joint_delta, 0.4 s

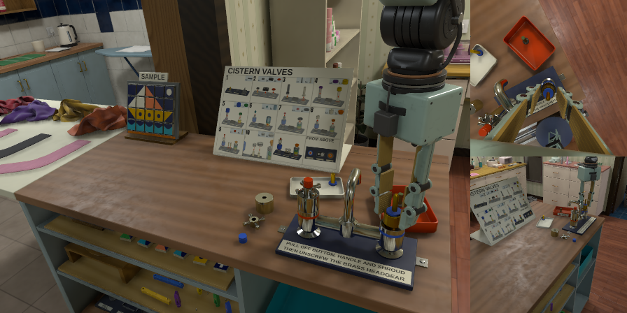R joints 24 44 102 0 34 -168, 746 -313 979, 0 0 -100, -59 -81 0, 45. Torso joints 220. Camera 141 -331 1399, 77 45 -46, 46 -88 -10

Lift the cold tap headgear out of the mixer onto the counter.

R500502501501497772500
